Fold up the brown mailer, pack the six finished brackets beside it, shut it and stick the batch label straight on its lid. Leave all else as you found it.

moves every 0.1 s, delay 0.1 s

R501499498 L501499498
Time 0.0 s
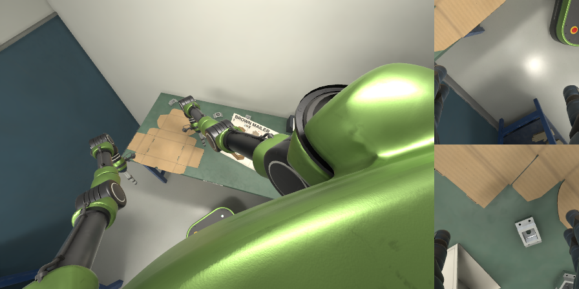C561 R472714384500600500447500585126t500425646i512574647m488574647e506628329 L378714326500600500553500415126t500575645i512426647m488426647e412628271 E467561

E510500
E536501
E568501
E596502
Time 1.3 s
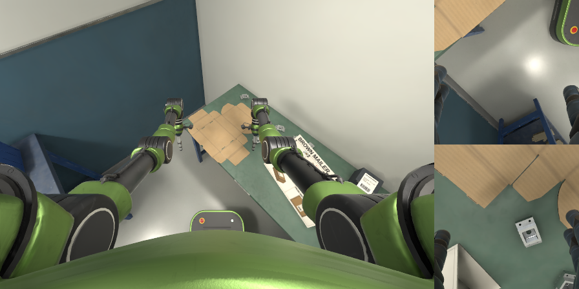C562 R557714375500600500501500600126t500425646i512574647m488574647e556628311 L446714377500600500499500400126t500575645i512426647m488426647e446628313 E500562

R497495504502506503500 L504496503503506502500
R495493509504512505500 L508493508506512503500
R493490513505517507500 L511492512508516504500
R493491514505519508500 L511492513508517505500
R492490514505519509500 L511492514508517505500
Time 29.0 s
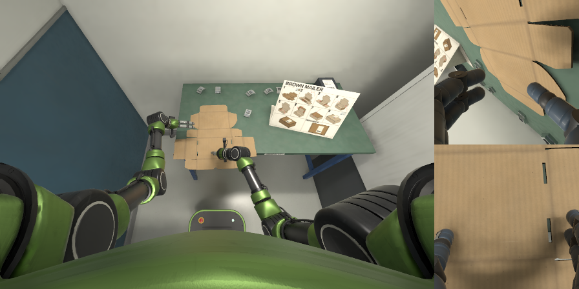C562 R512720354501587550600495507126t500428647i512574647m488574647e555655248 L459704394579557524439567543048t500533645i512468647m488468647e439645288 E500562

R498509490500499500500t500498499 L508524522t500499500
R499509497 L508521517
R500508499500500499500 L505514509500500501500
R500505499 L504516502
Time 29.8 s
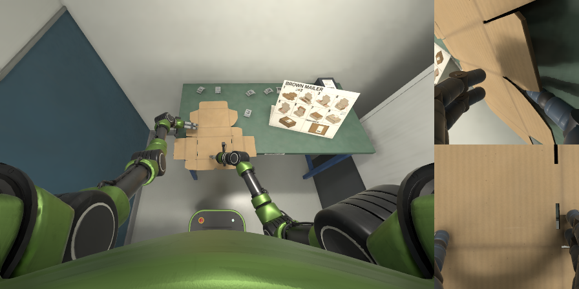C562 R510723351500586550600495508126t500424645i512574647m488574647e556655245 L464718401579559520441563550046t500532646i512469647m488469647e438636304 E500562

L527503490500500499500
L526500489500501498500t500501500
L523500488500502497500
L516500491500502497500
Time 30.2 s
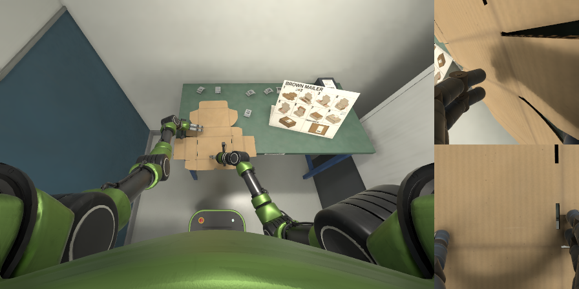C562 R510723351500586550600495508126t500424646i512574647m488574647e556655245 L472719398579558519441564550045t500531645i512469647m488469647e442638301 E500562

Rt500501500
R501502500
Rt500502500
hold
Rm500499500
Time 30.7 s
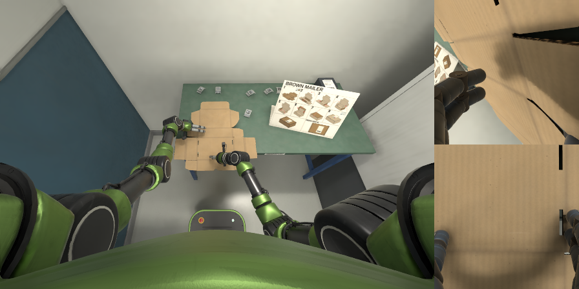C562 R510724351500587550599495509126t500424645i512574647m488575647e556655245 L475719397581556518444565551047t500532645i512469647m488469647e443639299 E500562

R501498500 L502501499499500498500
R502492500500501500500 L502500501498501496500
R503488505500502500500t500502501 L502500502497501496500
R502488513 L500499502498501497500
R501491521t500499500 L500499501
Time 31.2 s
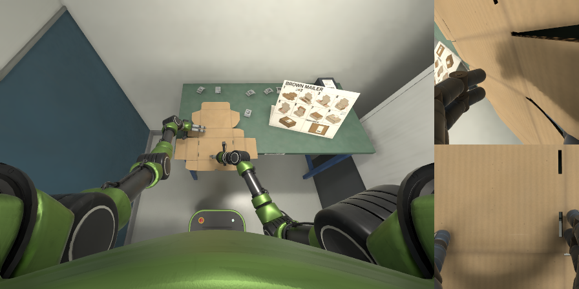C562 R511722351500587550600495508126t500426645i512574647m488573647e556655244 L476719397583554516446567551045t500531645i512469647m488469647e442637302 E500562

R500494526 Lt500502500
R500498524
R500502518 Lt500503501
R500506510
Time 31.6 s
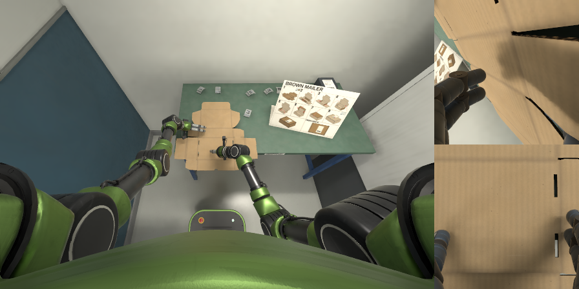C562 R511719359501587550600495507126t500425645i512574647m488573647e554655251 L476719397583553515447569550045t500530645i512469647m488469647e442636304 E500562

R500509504500500499500 Lt500504501
R500511501
R500512499
R500510499500500499500 L500495496499502497500t500504500
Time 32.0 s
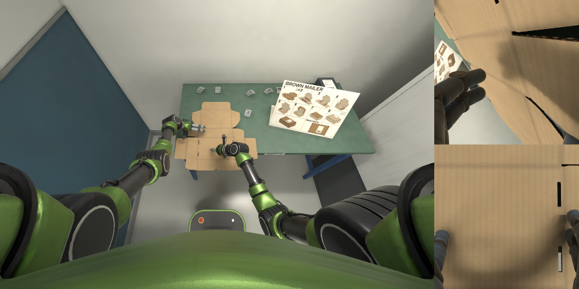C562 R511722362501587550600494507126t500425645i512574647m488573647e553654254 L476719398583553515447568550045t500531646i512469647m488469647e442636304 E500562

R500510498 L498488493498505493500
L498481488499507491500
L498476483501506494500
L499476477504505498500t500496500
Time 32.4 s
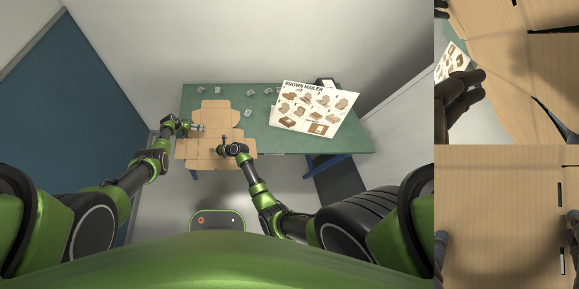C562 R511723362500586550600496507126t500424645i512574647m488574646e552654255 L475716396587548511454572552052t500538646i512469647m488469647e440635305 E500562

L500477472507505501500t500494500
L501481468510506502500t500494498i500504499m500504499
Rt500501501 L501487465511506501500t500484497i500511498m500511498
Rt500502501 L501492465513505500500t500495499i500497500m500497500
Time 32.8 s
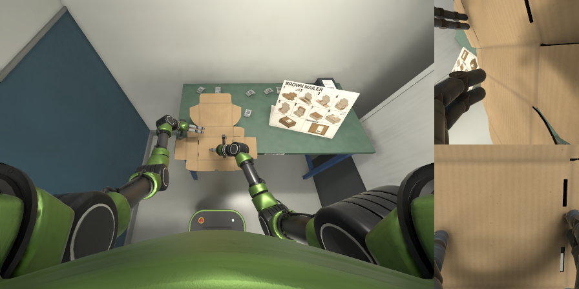C562 R511722362500586550600495508126t500424645i512574647m488576646e553654255 L475708388588547508458568560053t500539646i512469646m488469646e441644291 E500562

Rm500496502 L501496468514503498500t500496500
Rt500504502 L500501470516502496500t500499500i500491501m500491501
Rm500494503 L499506473519503494500t500495500
R503514504t500505502m500493503 L498508478517504495500t500492499
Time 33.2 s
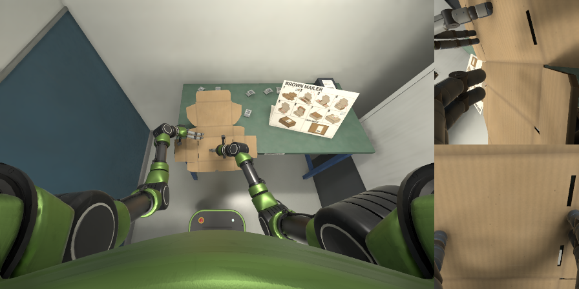C562 R510721362500586550599494509126t500422644i512575646m488578645e553654256 L475705379589544512462557572057t500542646i512468646m488468646e442651277 E500562

Rt500506502m500493503 L499506486t500488499
Rm500493503 Lt500485499i500499500m500499500
Rt500507503i500498501m500492503 L501503495500499499500t500483499
Lt500481498
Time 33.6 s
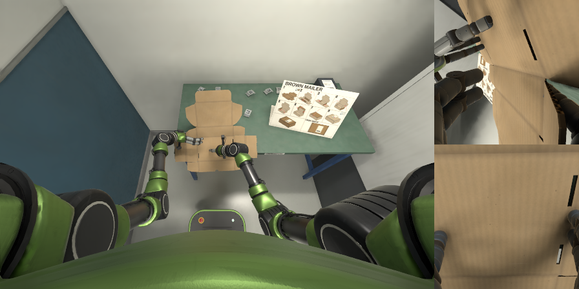C562 R511721362501586551599493509126t500423644i512575646m488577645e553654255 L474707374591538515467547582063t500546646i512466646m488466646e442652270 E500562

Rm500491504 Lt500479498
Rt500508504m500491504 Lt500478497
Ri500497501m500490504 Lt500477497
Rt500509504 Lt500477496
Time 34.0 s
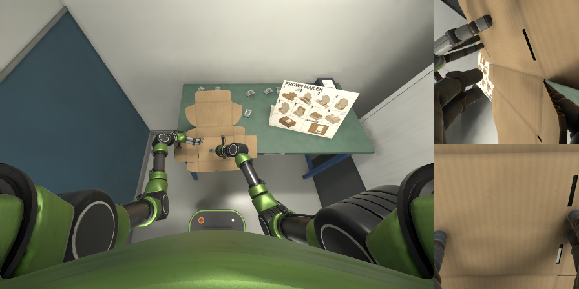C562 R510721362501586551599493509126t500422644i512575646m488577646e553655255 L474706374592537515467547582061t500543646i512465646m488465646e442652270 E500562

Ri500497502m500489504 Lt500476496
Rt500510504 Lt500476496
Ri500496502m500488503 Lt500476496
Rt500510504 Lt500476496
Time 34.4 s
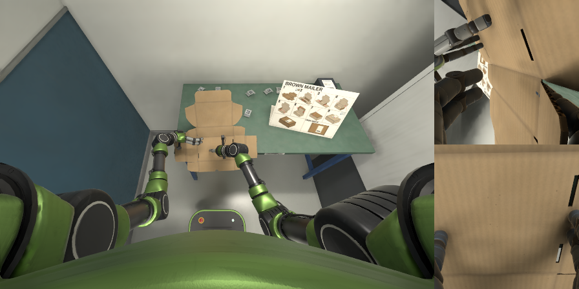C562 R510721361501586551599493509126t500423645i512576646m488576646e553655255 L474706374592537516467546582057t500540646i512465646m488465646e442652270 E500562

Rt500510504i500495502m500489503
Rt500511504 Lt500477495
Ri500494503 Lt500477495
Rm500490504 L503505500494499501500t500491498i500502500m500502500
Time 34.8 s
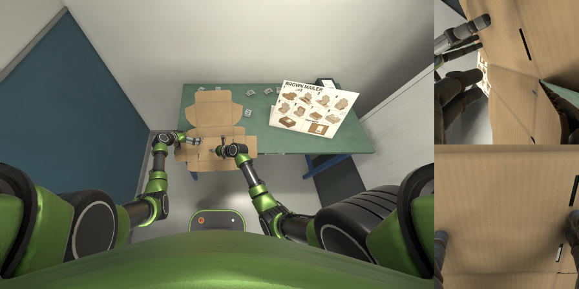C562 R510721361502586551599493509126t500423645i512576646m488574646e553655255 L474706375592537516467546582055t500537646i512465646m488465646e442652270 E500562

Rt500511505i500493503 L503507509488497503500i500505499m500505499
Rt500512505 L503508519482494504500t500486497i500509498m500509498
Ri500493502 L503509526479492504500t500477494i500514497m500514497
Ri500494502m500490504 L502509530480492503500t500477494i500513497m500513497
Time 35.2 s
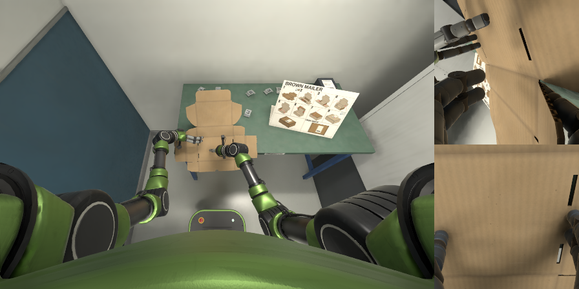C562 R510721362501586551599494509126t500424645i512574647m488574646e553655256 L474708378590542514463556574047t500535645i512471645m488471645e442651277 E500562

L502511531481492501500t500500501i500495502m500495502
Rt500513504i500497501 L501512529484493500500t500507503i500491503m500491503
Ri500501500 L501514525487493501500t500509504
Rt500513505i500504499 L502515521491493503500t500504502
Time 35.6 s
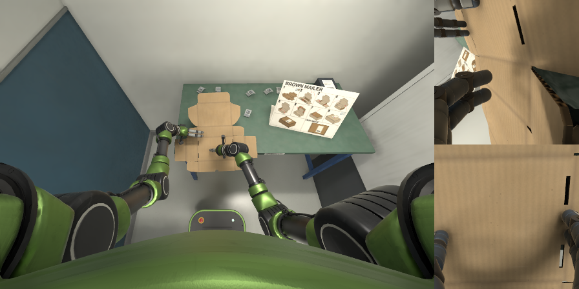C562 R510722362500587550599494509126t500424645i512569648m488574647e553654256 L475712386589545513457569559041t500532645i512473646m488473646e441646288 E500562

L502516518494493505500t500500501
Rt500513505i500503499 L502513513496494504500t500498499
Rt500514505 L502507507498496503500t500496499
Ri500501499 Lt500495499
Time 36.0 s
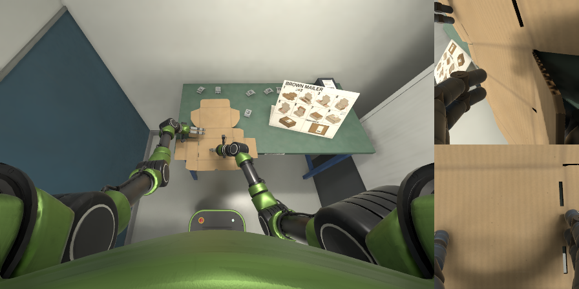C562 R511723362500587550600496507126t500424645i512573648m488574647e553654255 L475717392586549515451572549050t500537647i512470647m488470647e442641297 E500562

L501501500t500496499
Rm500490503
Lt500496499
L501500500
R503508502 L502500504500501500500
